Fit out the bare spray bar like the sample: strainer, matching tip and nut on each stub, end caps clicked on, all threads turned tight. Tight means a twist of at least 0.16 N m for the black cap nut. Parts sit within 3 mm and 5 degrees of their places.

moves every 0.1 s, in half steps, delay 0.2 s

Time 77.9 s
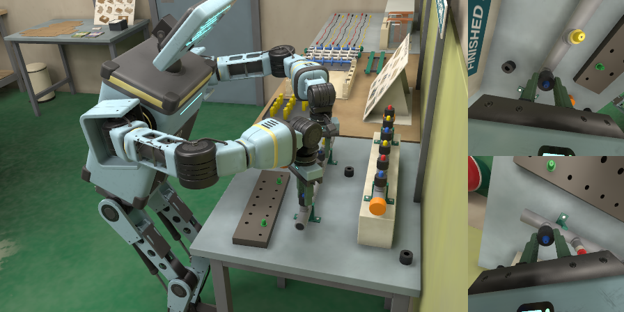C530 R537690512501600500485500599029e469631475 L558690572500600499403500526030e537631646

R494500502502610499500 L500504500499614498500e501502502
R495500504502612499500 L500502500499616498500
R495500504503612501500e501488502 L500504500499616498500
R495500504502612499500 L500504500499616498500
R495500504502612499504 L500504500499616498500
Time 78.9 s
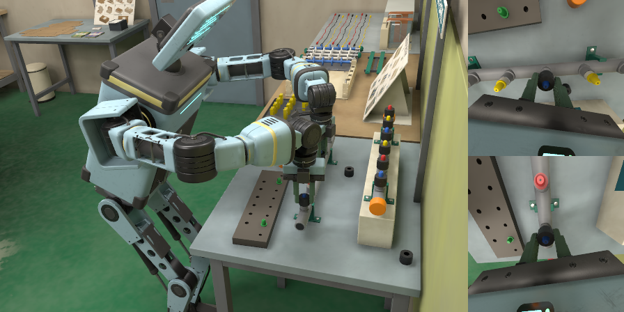C530 R536690512500600499592499461029e469628476 L558690572500600499577501564030e537634646

hold
hold
R500500500500500500500
hold
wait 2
R501500502500496500510 L500502500500496500510
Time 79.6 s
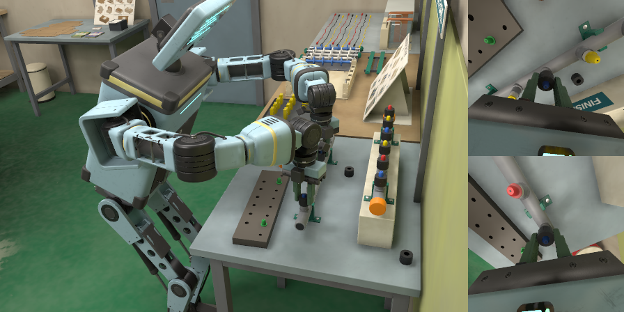C530 R536690512500600499580499440029e469628475 L558690572500600499590500543030e537635646

R501500502501482497500 L500502500500482500509
R501500502501464497500 L500502500500464500500
R498500501500434500500 L500500500500432500500
R500500500498404501500 L500500500500404500500e500494500
R500500500498392501500 L500500500500392500500
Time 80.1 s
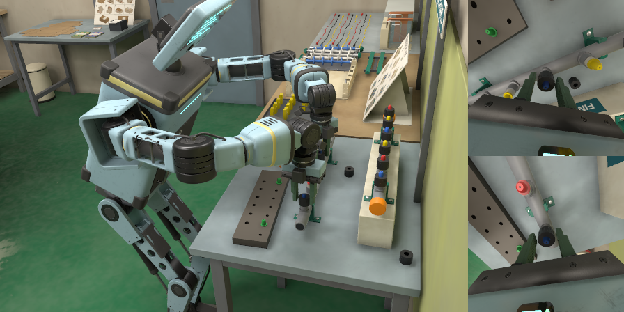C530 R536690512501600500594499466039e469629475 L558690572500600499574501567039e537635646

R500500500501390502500 L500498500500388500500
R500500500501390502500 L500500500500388500500e500496500
R500500500500388500500 L500500500500388500500
R500500500500390500500e500500500 L499500498500388500500
R500500500498390501500 L500500500500388500500
